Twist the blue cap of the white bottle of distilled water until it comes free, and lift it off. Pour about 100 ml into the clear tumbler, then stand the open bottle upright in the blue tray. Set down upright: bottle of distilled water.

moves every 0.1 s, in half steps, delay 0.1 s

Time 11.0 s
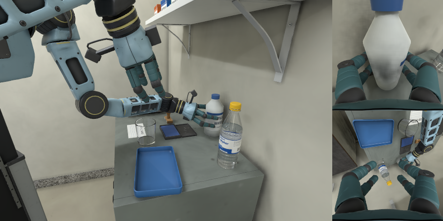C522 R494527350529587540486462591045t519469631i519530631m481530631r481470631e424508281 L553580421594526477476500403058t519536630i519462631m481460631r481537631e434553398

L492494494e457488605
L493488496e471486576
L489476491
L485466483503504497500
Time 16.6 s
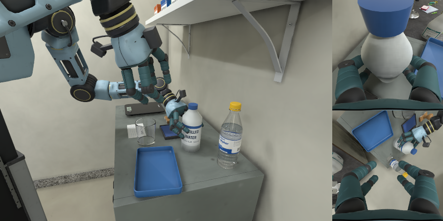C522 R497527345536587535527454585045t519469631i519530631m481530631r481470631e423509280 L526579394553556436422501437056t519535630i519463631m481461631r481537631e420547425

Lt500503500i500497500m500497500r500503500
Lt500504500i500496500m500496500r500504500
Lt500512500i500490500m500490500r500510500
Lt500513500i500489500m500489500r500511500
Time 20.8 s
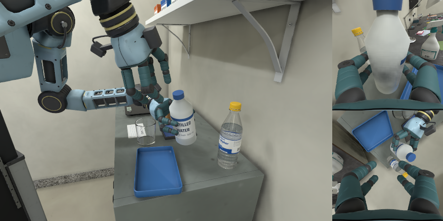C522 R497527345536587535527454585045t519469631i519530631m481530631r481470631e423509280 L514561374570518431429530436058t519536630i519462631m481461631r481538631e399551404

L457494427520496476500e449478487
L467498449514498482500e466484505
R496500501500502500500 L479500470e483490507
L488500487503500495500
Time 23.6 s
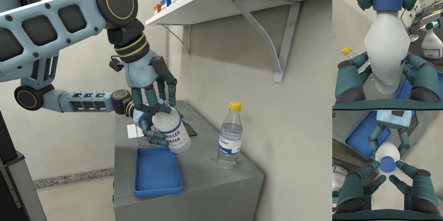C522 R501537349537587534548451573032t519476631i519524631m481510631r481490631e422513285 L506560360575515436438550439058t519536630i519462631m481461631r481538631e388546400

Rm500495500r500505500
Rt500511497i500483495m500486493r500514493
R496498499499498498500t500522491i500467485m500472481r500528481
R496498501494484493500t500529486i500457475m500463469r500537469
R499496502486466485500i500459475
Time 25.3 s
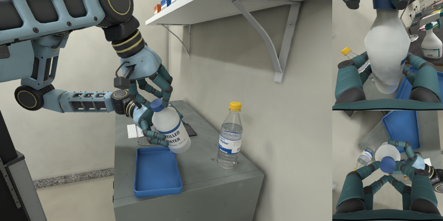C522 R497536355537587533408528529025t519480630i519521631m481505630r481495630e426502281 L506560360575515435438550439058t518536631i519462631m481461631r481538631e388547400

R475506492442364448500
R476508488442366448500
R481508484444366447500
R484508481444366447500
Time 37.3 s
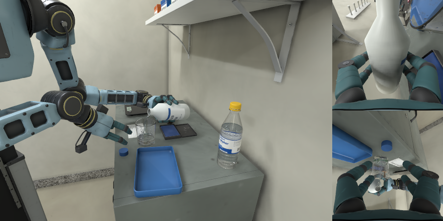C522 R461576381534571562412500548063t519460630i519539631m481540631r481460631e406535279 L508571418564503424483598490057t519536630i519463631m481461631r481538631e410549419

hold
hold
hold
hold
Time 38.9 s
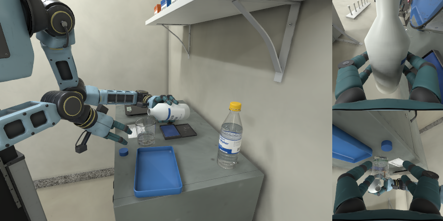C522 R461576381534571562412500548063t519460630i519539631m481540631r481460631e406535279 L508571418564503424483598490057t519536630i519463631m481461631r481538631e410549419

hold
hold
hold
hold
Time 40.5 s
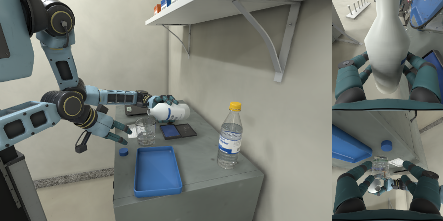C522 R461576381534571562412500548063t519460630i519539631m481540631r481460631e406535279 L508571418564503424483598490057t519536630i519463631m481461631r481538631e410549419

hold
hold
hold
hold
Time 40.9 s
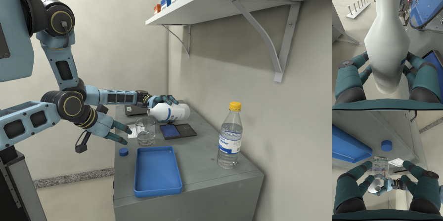C522 R461576381534571562412500548063t519460630i519539631m481540631r481460631e406535279 L508571418564503424483598490057t519536630i519463631m481461631r481538631e410549419

hold
hold
hold
hold
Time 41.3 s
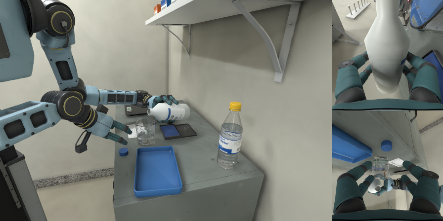C522 R461576381534571562412500548063t519460630i519539631m481540631r481460631e406535279 L508571418564503424483598490057t519536630i519463631m481461631r481538631e410549419

hold
hold
hold
hold
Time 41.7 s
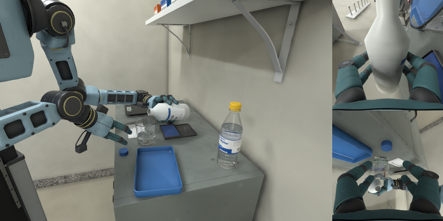C522 R461576381534571562412500548063t519460630i519539631m481540631r481460631e406535279 L508571418564503424483598490057t519536630i519463631m481461631r481538631e410549419

hold
hold
hold
hold
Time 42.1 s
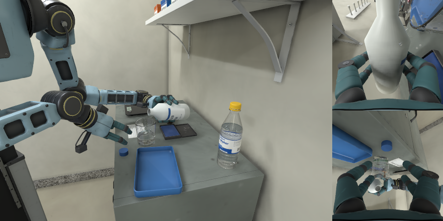C522 R461576381534571562412500548063t519460630i519539631m481540631r481460631e406535279 L508571418564503424483598490057t519536630i519463631m481461631r481538631e410549419

hold
hold
hold
hold
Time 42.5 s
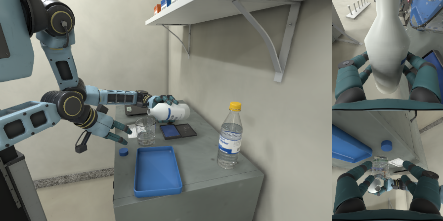C522 R461576381534571562412500548063t519460630i519539631m481540631r481460631e406535279 L508571418564503424483598490057t519536630i519463631m481461631r481538631e410549419

hold
hold
hold
hold
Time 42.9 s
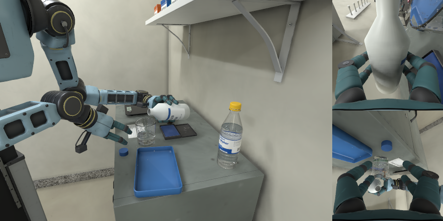C522 R461576381534571562412500548063t519460630i519539631m481540631r481460631e406535279 L508571418564503424483598490057t519536630i519463631m481461631r481538631e410549419

hold
hold
hold
hold
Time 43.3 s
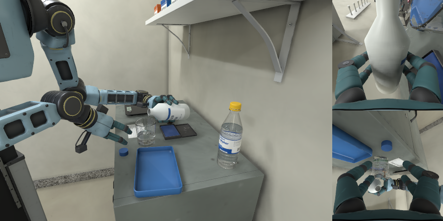C522 R461576381534571562412500548063t519460630i519539631m481540631r481460631e406535279 L508571418564503424483598490057t519536630i519463631m481461631r481538631e410549419

L498494499502500493500
L498492499506500490500
L498492499506500490500
hold
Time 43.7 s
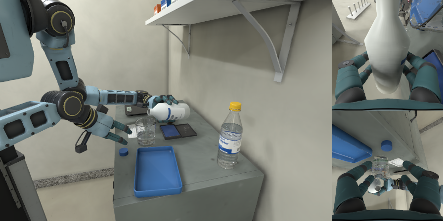C522 R461576381534571562412500548063t519460630i519539631m481540631r481460631e406535279 L508571418564503424485598491057t519536630i519463631m481461631r481538631e410549419

hold
L498496499500500500500
L496500499494500510500
L496504499489500520500
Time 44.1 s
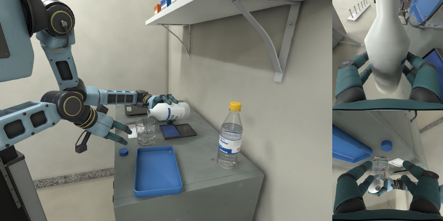C522 R461576381534571562412500548063t519460630i519539631m481540631r481460631e406535279 L508570418564502424487599492057t519536630i519463631m481461631r481538631e410549419

L493506498483500530500
L491502496480500534500
L488492495479500535500
L488484495480500533500
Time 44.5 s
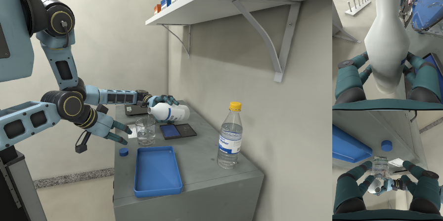C522 R461576381534571562412500548063t519460630i519539631m481540631r481460631e406535279 L507572418564506423471594483057t519536630i519463631m481461631r481538631e409548420

L491482496486500523500
hold
hold
hold
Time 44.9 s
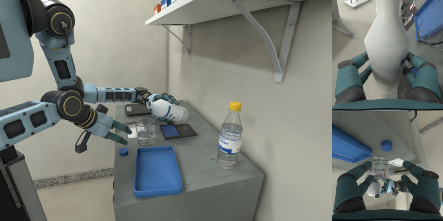C522 R461576381534571562412500548063t519460630i519539631m481540631r481460631e406535279 L506570417563508423460588476057t519536630i519463631m481461631r481538631e407547421

hold
hold
hold
hold
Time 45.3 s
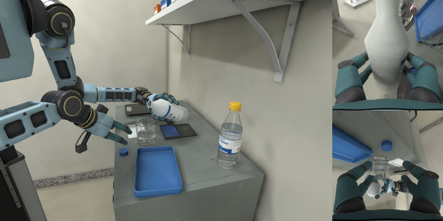C522 R461576381534571562412500548063t519460630i519539631m481540631r481460631e406535279 L506570417563508423460588476057t519536630i519463631m481461631r481538631e407547422

hold
hold
hold
hold
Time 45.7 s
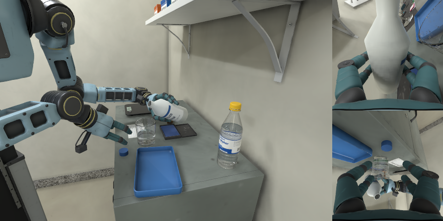C522 R461576381534571562412500548063t519460630i519539631m481540631r481460631e406535279 L506570417563508423460588476057t519536630i519463631m481461631r481538631e407547421

hold
hold
R494498493 L499492498499500504500
R489498484 L501486498496500507500
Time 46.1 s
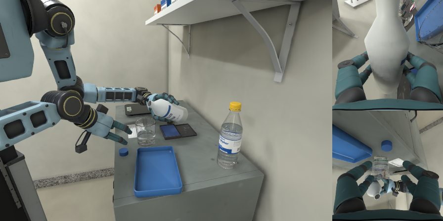C522 R461576381534571562412500548063t519460630i519539631m481540631r481460631e406535279 L506570417563508423460588476057t519536630i519463631m481461631r481538631e407547421

R481496470 L505474496492500515500
R472496458 L509464493487500522500
R463494442 L514454482483500530500
R456494431 L517450464478498533500e493488519
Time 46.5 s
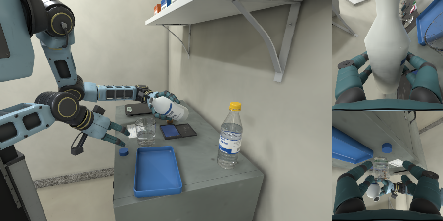C522 R459575376534571562412500548063t519460630i519539631m481540631r481460631e403536273 L508566417562510422452583472057t519536630i519463631m481461631r481538631e407546424

R451494422 L518450437477494536500
R448494419e459490420 L518454414475492536500
R448492419 L513460390474490534500
R448492419 L508468378472488535500
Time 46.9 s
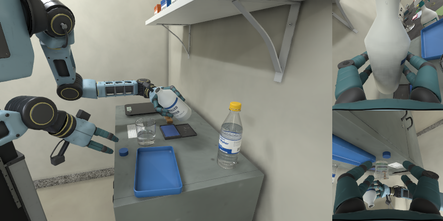C522 R451575365534570562412500548063t519460630i519539631m481540631r481460631e396535260 L511559407562513423437567461057t519536630i519463631m481461631r481538631e404545424

R454494425 L497476370472486535500
R460494436 L487482369470486535500
R470496452 L477490372470486535500
R479496469 L465498375468486536500
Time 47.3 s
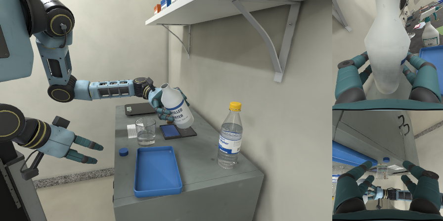C522 R444574353534570562412500548063t519460630i519539631m481540631r481460631e389533251 L511556386565514425429547447057t519536630i519463631m481461631r481538631e399546419

R486498481 L454508380469486538500
L443516385469486538500
L434528398472488535500
L432536411474488532500
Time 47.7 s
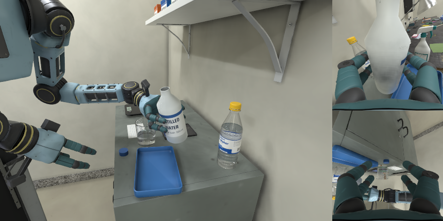C522 R443573350534571562412500548063t519460630i519539631m481540631r481460631e387532249 L506558370567516428426525437057t519536630i519463631m481461631r481538631e392545414

L439540430478490527500
L450542447483494521500
L468536467489496513500
L481528483
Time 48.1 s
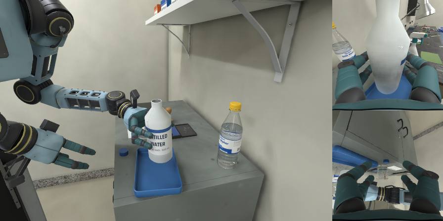C522 R442573350534571562412500548063t519460630i519539631m481540631r481460631e387532249 L496564357569518430428504430057t519536630i519463631m481461631r481538631e383543406

L490516492
hold
hold
hold
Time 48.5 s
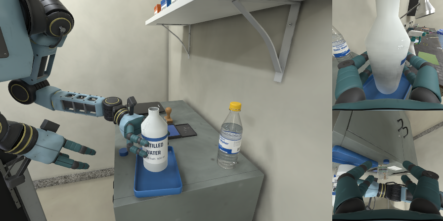C522 R443573350534571562412500548063t519460630i519539631m481540631r481460631e387532249 L494568355569518430429500430057t519536630i519463631m481461631r481538631e382542404

L498506501501500502500
L498516501
L498532501
L496544501e512508505
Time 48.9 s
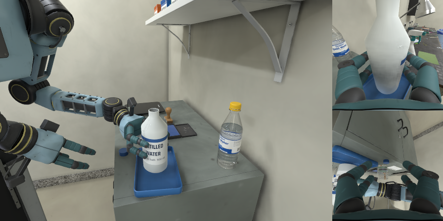C522 R443573350534571562412500548063t519460630i519539631m481540631r481460631e387532249 L494569355569519430429500430057t519536630i519463631m481461631r481538631e382542404

L496546501e513508511
L496542501e514506515
L496530501e511504509
L496518501
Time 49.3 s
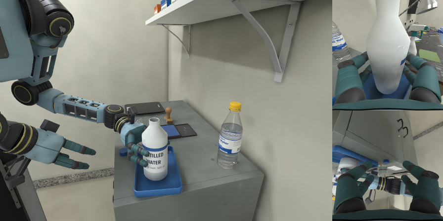C522 R443573350534571562412500548063t519460630i519539631m481540631r481460631e387532249 L494577355569519430429500430057t519536630i519463631m481461631r481538631e384544405

L498508501
L498502501
hold
hold
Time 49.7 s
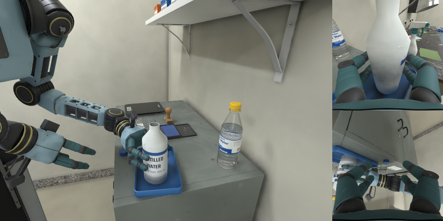C522 R443573350534571562412500548063t519460630i519539631m481540631r481460631e387532249 L494579355569519430429500430057t519536630i519463631m481461631r481538631e385544405

hold
hold
Lt500483497i500526495m500527495r500474495
Lt500499500i500499500m500501500r500501500
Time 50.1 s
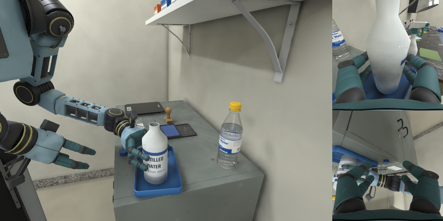C522 R443573350534571562412500548063t519460630i519539631m481540631r481460631e387532249 L494579355569519430429500430057t519536630i519463631m481461631r481538631e385544405

Lt500502500i500498500m500498500r500502500
Lt500504500i500497500m500497500r500504500
L498500501t500510500i500492500m500492500r500508500
Lt500510500i500492500m500492500r500509500
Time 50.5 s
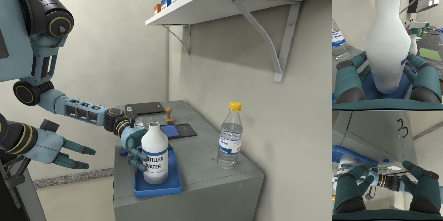C522 R443573350534571562412500548063t519460630i519539631m481540631r481460631e387532249 L494579355569519430429500430065t519540630i519459631m481457631r481541631e385544405

Lr500506500
Lt500502501i500498500m500499500r500502500
L496496501t500508501i500491500m500492500r500509500
L493492504
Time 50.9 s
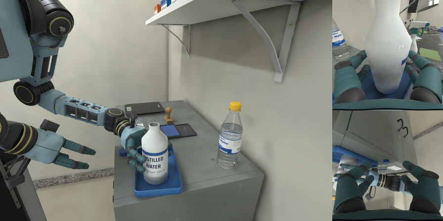C522 R443573350534571562412500548063t519460630i519539631m481540631r481460631e387532249 L494579355569519430429500430081t519549631i519452631m481450631r481548631e385544405

L488482510
L482470517
L474458526499502498500r500501500
L468446536499506498500
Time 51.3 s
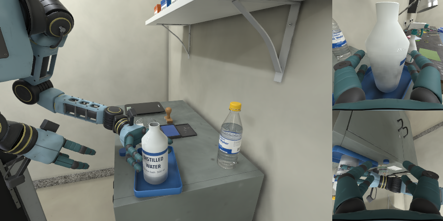C522 R443573350534571562412500548063t519460630i519539631m481540631r481460631e387532249 L493576357569519430429500430096t519556631i519444631m481443631r481557631e382542407

L467434545499512498500
L467424555500520500500
L469420560500526500500
L471422562500532500500
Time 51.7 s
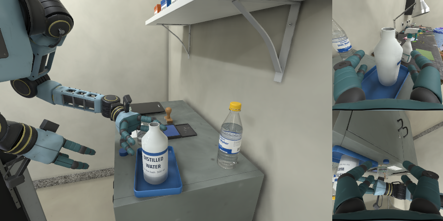C522 R442573350534570562412500548063t519460630i519539631m481540631r481460631e387532249 L488566364564519426424500435096t519556631i519444631m481443631r481557631e379536416

L475432553498530499500
L482446540498524499500
L489464526499516498500
hold
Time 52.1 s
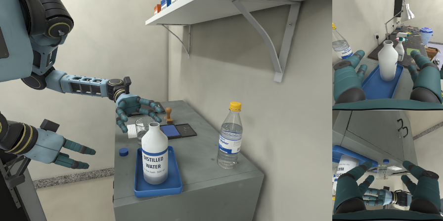C522 R443573350534571562412500548063t519460630i519539631m481540631r481460631e387532249 L484556372552519417415500447096t519556631i519444631m481443631r481557631e380532424

hold
hold
hold
L498498501
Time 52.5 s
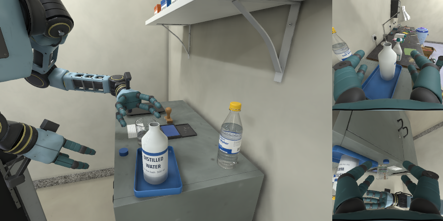C522 R443573350534571562412500548063t519460630i519539631m481540631r481460631e387532249 L484554373550519416414500449096t519556631i519444631m481443631r481557631e381532425

hold
hold
hold
hold
